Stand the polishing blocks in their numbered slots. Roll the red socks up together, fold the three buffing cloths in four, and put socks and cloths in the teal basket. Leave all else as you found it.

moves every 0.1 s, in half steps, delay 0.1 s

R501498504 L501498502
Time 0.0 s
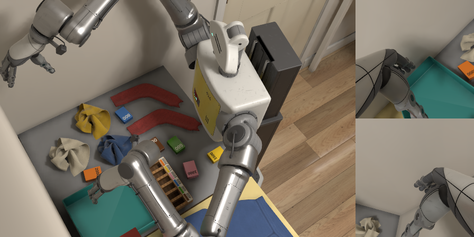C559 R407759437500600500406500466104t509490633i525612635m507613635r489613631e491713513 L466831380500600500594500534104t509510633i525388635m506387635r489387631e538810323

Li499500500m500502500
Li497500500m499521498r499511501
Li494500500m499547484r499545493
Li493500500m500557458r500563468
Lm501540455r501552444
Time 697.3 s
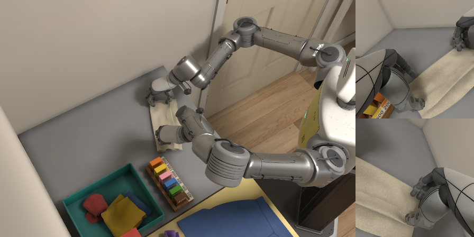C559 R504875495503600497400503493044t514522634i525580635m506583635r489580632e593832559 L513865447502597524600500491034t513484634i516415636m506453580r489457571e550758370

Rm500504500
hold
Rm500501501
Rm500500501
Rm500500501
Rm500499501
Rt500498500i500502500m500501501r500501500
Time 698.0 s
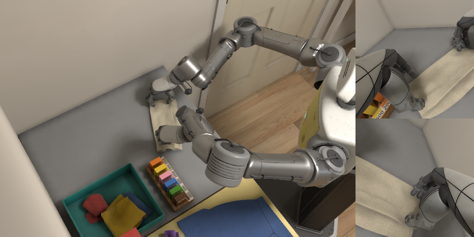C559 R505875495503600497400503493048t514520634i525582635m506585636r489583632e593832560 L513865447502597524600500491034t513484634i516415636m506453580r489457571e550758370

R506504498
R508506499497500499500t500498500i500502500r500502500
R508506499t500497500i500502500m500502500r500503500
R508506499t500498500
R508504499501500496500t499496500i500503500m500503500r500503500
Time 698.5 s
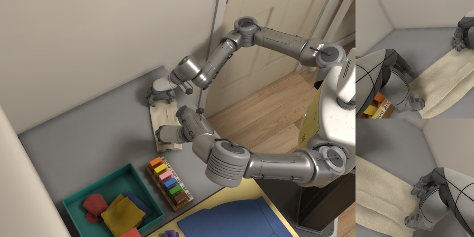C559 R505875495502600496400502493053t513517634i525585635m506587635r488586632e594832560 L513865447502597524600500491034t513484634i516415636m506453580r489457571e550758370

R508502499500500494500t500498500i500502500m500501501r500501500
R508502499499500492500t499496500i500504500m500504501r500504500
Rt500498500i500502500m501502501r500502500
R507504502501500496500t499496500i500505500m501504501r500505500
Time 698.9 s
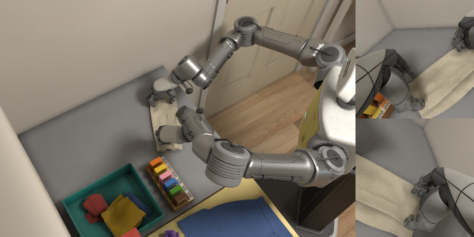C559 R506874495505600497400505493060t512513634i525588635m506590635r488589632e594831560 L513865447502597524600500491034t513484634i516415636m506453580r489457571e550758370

R509504501t500498500i500502500m501502501r500502500
Rt499496500i500504500m500505501r500504500
R508504499t500498500i500501500m500503501r500501500
R510506499499500498500t499495500i500504500m500506500r500504500
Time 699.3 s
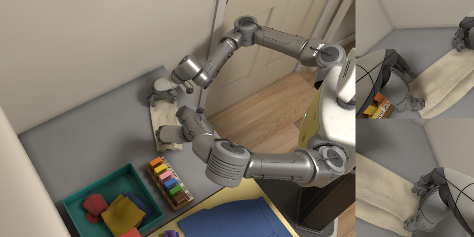C559 R507874495506600497400505493066t512511634i525591635m507593635r488592632e594831561 L513865447502597524600500491034t513484634i516415636m506453580r489457571e550758370

R511506501498500501500t500498500i500502500m500504501r500502499
R509506501499500503500t499496500i500505500m500506500r500505499
R508506499499500503500m499505501
hold
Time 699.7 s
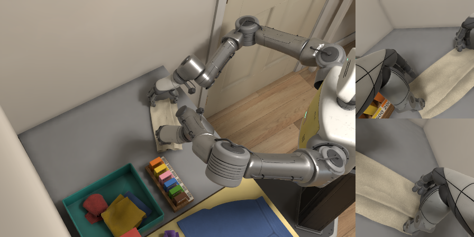C559 R509875495503600497400503493075t511506634i525596635m507598635r488597631e595832562 L513865447502597524600500491034t513484634i516415636m506453580r489457571e550758370

R504506499500500500500
hold
hold
L497500499t500498500i500502500
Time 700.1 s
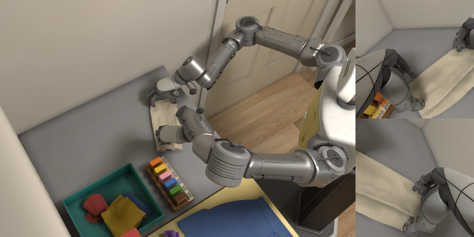C559 R509875495502600497400502493078t511505634i525598635m506599635r488598631e596833562 L513865447502597524600500491034t513484634i516415636m506453580r489457571e550758370

Rm500502501 L495500497501500502500t500494500i500505500
L495502497t500498500i500502500
Rm500501501 L497502499t500497500i500503500
Rt500499500 L497502499t500498500i500505499
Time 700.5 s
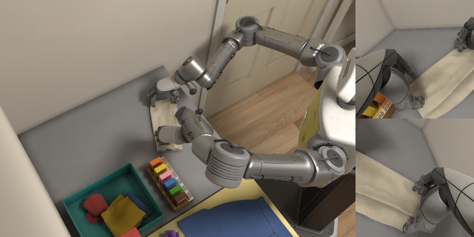C559 R509875495502600497400502493078t511505634i525598635m506599635r488598631e596833562 L512866447501597524600501491029t514480634i516417636m506453580r489457571e550759369

L497502499t500492499i501510498m500500497r500499498
L497502499t500499500i500503500m500500501r500499500
L497502499t500498501i499502501m500500501r500500501
Rm501501500 L497502499t499500500i500499500
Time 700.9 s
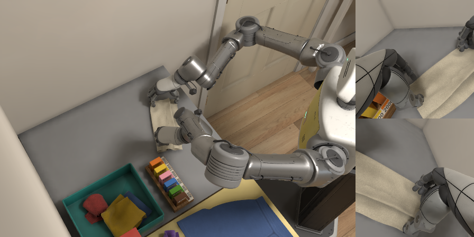C559 R509875495502600497400502493078t511504634i525598635m506599635r488598631e596833562 L511866447501597524600501491022t514476634i517423635m506454579r489456570e550759369

Rm501500500 L497502499t501492499i501507499m500499499r500500499
L497502499t500498500i500503500m500499501r500500501
Rt500503500i500497500m500499500r500497500 L497502499t500497501i499502501r500500501
Rt500509500i499494500m500497500r500494500 L499502498499500498500t500501500m500500501r500500501
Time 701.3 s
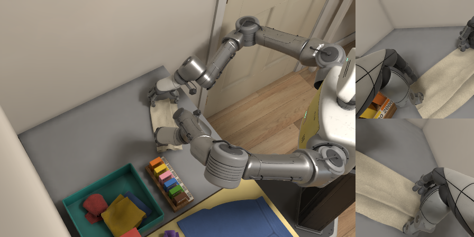C559 R509875495502600497400502494078t511504634i525598635m507599635r488598631e596833562 L510867446501597524600501491017t515473634i517426635m506453580r489457571e549760369

Rt500515500i499491500m500495500 L499502496t500495499i500505499m500500499r500500499
Rt500510500m500494501r500495500 L497502499t500498500i500503500m501500500
Rt500505500i500495500m500493501r500494500 L497504499t500497501i500505500m500500501
Rt498490499i501507500m500500501r500504500 L499506498t501497500m500500501
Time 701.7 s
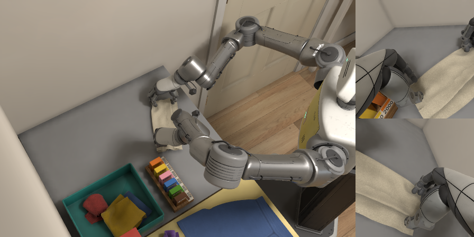C559 R509875495502600497400502493059t513517634i524589635m507595635r488591631e596833562 L509868446502597524600500491013t515470634i516429636m507453580r489457571e549760369

Rt498487499i501510500m499504501r500508500 L501508497t500496499i500505499
Rm499506501 L502510499t501489497i502511497m500500497r500500498e494506508
Ri500503500 L502510499t500498500i500502500m499500500r500500501e494506508
R503504501m500506501 L502510499i500501500m500500501r500500501e494508506
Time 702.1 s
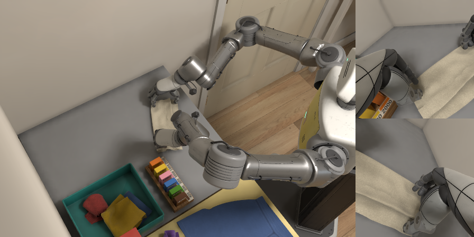C559 R509875495502600497400502493076t511505634i525598635m506596635r488598631e596833562 L509870446502597524600500491001t517462633i518438634m507453579r489457570e548761370

L501510497t499497499i500504499m500500499r500500499e495510504
Rm500505501 L502510499t500502500i500499500m500500501r500500501
L502512499501500497500t499502501i499495501m500500501r500500501
L502512499501500496500r500500501
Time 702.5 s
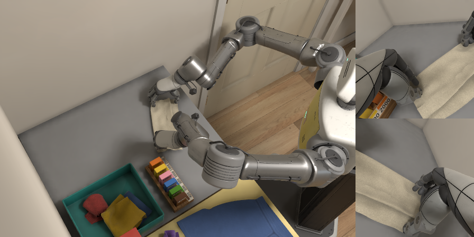C559 R509875495502600497400502493078t511504633i525598636m506598635r488598631e596833562 L509872446502597524600500491002t516463633i517438634m507453580r489457571e548763370

L502512499500502494500t499504501i499495501
L502510499
L504508499499502496500t500502500
L504504501
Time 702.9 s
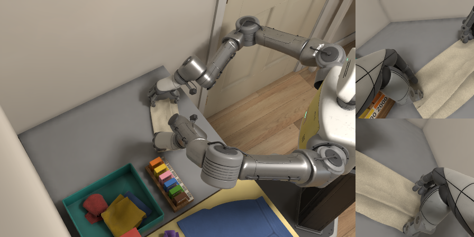C559 R509875495502600497400502493078t511504633i525598636m506598635r488598631e596833562 L510875445506597524599497490009t516468634i516432635m507453581r489457571e547764371

hold
Li500499500
L502500499
Rm501503501
hold
Lt500501500i500497500
Rm500502501 L504500499t500502500i500496500
L506500500i499497500
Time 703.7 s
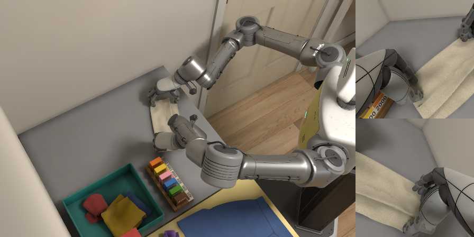C559 R509875495502600497400502494079t511504633i525598636m507599635r488598631e596833562 L510875445507597523599496490010t515468634i517431635m507453581r489457571e547764371

L506500500t499503500i499496500
L506500500501498502500
L506500500t499504500i499495500
Rm500501501 L506500500500500500500t500502500
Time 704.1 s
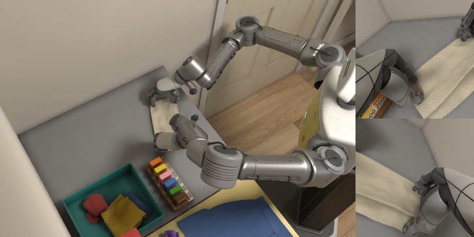C559 R509875495502600497400502493079t511504633i525598636m507599636r488598631e596833562 L511875445506597524599496490015t515471634i516427635m507453581r489457571e547765371

Rm500501500 L506500498501502496500t499505500i500494500
L506498498499502492500t500503500
L503498497498502488500t499505500i500494500
L502496499498504488500t500503500i500495500e500500500
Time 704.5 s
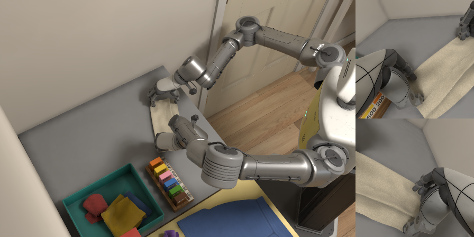C559 R509875495502600497400502493079t511504633i525598636m507599635r488598631e596833562 L512875445509597523599493490021t514475634i516422635m507453581r489457571e547764370

L502496499500504487500t500503500i500494500
L502498499501502489500e497514484
hold
Rm500500501 Lt500497500
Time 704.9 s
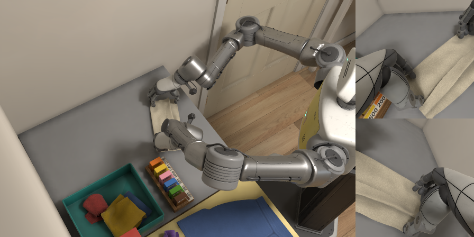C559 R509875495502600497400502493079t511504633i525598636m507599635r488598631e596833562 L512874445517596523598485488027t514478634i517417635m507453581r489457571e547764369

Lt501490498i501508499m500500498r500500498
Lt501483496i501516498m500500496r500500497
Lt501482496i501519497r500500497
Lt498510502i499495502m500500502r500500502
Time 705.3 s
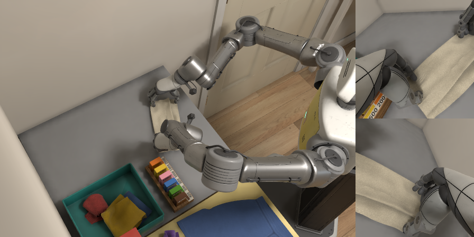C559 R509875495502600497400502493078t511504633i525598636m507598635r488598631e596833562 L512874445518596523598485488013t516468632i517425634m507453578r489457570e547765368

Lt497516503i499489502m500500502
Li499489502m500500502
Lm500500501
Rm499500501 Li499497500
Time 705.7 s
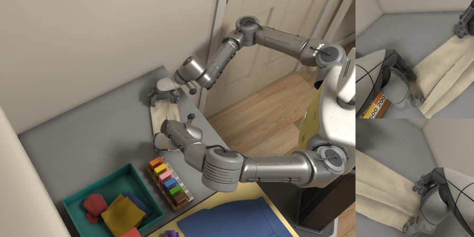C559 R509875495502600497400502493079t511504633i525598636m507599635r488598631e596833562 L512874445518596523598485488024t514478634i517422635m507453580r489457571e547764368

Lt500499500i499498500
L504498501499502498500t500502500i499494500
Rm500499501 L506498500t500501500i500496500
L508498499t499504500i499493500
Lt500502500i500496500
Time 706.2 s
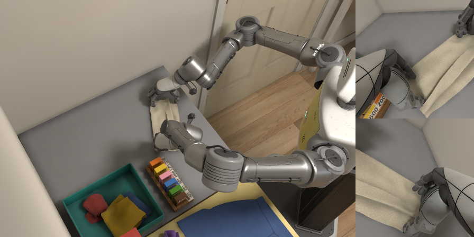C559 R509875495502600497400502493078t511504633i525598636m506598636r488598631e596833562 L513874445518596522598484487028t514479634i516418635m507453580r489457572e548764368

L506498500t499505500i500493500
L506500500499500503500t500502500i500496500
L509500501499500504500t499504500i500494500
L509500501501498504500t499503500i500495500
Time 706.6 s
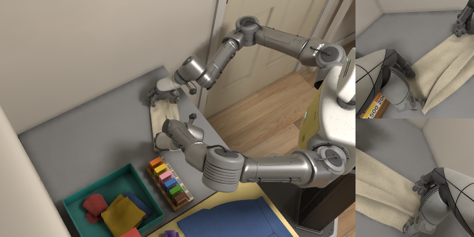C559 R509875495502600497400502493078t511504633i525598636m506598636r488598631e596833562 L514874445517596522598485487034t513483634i516412635m507453580r489457572e548764368

L506500500501498504500
hold
hold
Rm500499500 Lt500493499i500508500m500500499r500500499
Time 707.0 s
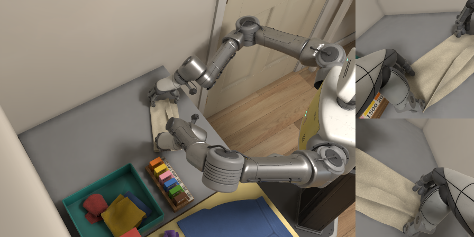C559 R509875495502600497400502493078t511504633i525598636m506598636r488598631e596833562 L515874445515596523598487488039t513486634i516408635m507453580r489457572e548764368

Lt501486498i501515499m500500497r500500497
Lt501481497i502520498m500500496
Lt500488499i501512499r500500497
Lt500495500m500500497r500500497
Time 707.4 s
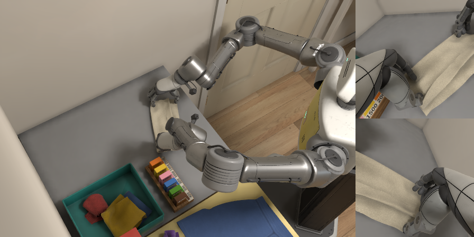C559 R509875495502600497400502493078t511504633i525598636m506598635r488598631e596833562 L514874445515596523598487488015t515470632i518426634m507453577r489457569e548764368

Lt498513502i499489502m500500502r500500503
Lt497517502i499485502
Lt497515501i499487501m500500505
hold
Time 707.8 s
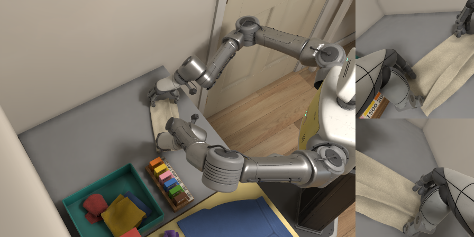C559 R509875495502600497400502493078t511504633i525598636m506598635r488598631e596833562 L514874445515596523598487488031t513481634i517416636m507453578r489457571e548764368

Li500497500
Li500498500
hold
Lt500502500i500497500
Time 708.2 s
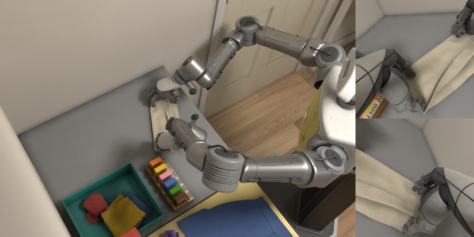C559 R509875495502600497400502493078t511504633i525598636m506598635r488598631e596833562 L514874445515596523598487488037t513486634i516412636m507453581r489457571e548764368

L504500501499500503500
L506500500499498504500t499503500i499495499
L508500499499498504500
L508500499501500504500t500503500i500496500
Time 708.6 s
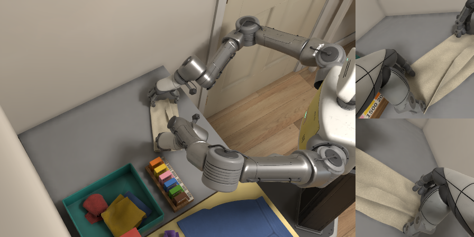C559 R509875495502600497400502493078t511504633i525598636m506598635r488598631e596833562 L515874445513596523599489488042t512488634i516408635m507453581r489457571e548764368

L506500500501500504500i500499501
L506502500500498506500t500502500
L506502500501498508500t499502500i500499500
L506502500501498508500
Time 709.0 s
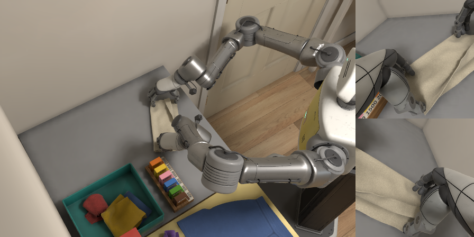C559 R509875495502600497400502493078t511504633i525598636m506598635r488598631e596833562 L516874445509597523599493489045t512491634i516406636m507453581r489457571e547765368

L506502500501498508500
L506500500499498511500t500495500i501505500m500500499r500500499
L506498500501496515500t500490500i501511500m500500496r500500497
L507496502502494518500t500502500i500499500m499500500r500500501
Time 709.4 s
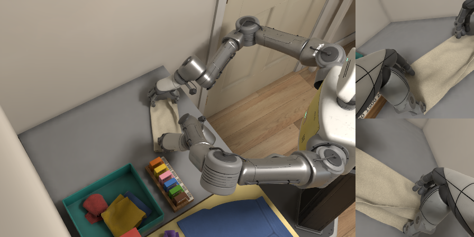C559 R509875495502600497400502493078t511504633i525598636m506598635r488598631e596833562 L516875445502597524600500490043t512489634i517408635m507453580r489456571e547767367

L505496503503494520500m500500501r500500501
L503496503501498515500e494508513
Lt499505500
hold
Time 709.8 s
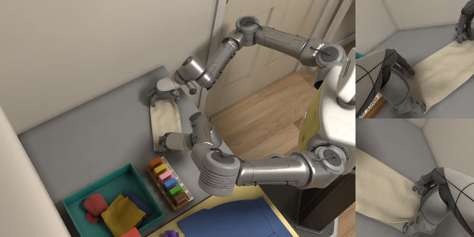C559 R509875495502600497400502493078t511504633i525598636m506598635r488598631e596833562 L516874445491596525599511493046t512491634i516406635m507453580r489457571e546769368

Lt500503499
Rm500499501 Lt500503499
hold
Rt500499500i500501500r500501500 L502500499t500502500
R504506501501500496500t500498500i500502500m500501501r500503500 L502500499501498502500t500501500
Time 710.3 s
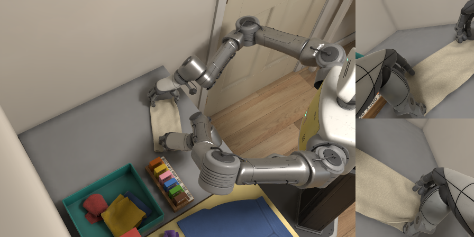C559 R509875495502600497400502493078t511504633i525598636m506598635r488598631e596833562 L517874445491596525599511493049t511494633i516406635m507453580r489457571e546769368

R506506500t500499500i500501500m500500501r500501500 L502502499
R508506499500500494500t499497500i500504500m500504501r500504500
R509506501t500499501i500501500m500501501r500501500 Lt500500501
R509506501t499497501i500503500m500504501r500504500 Lt500500501
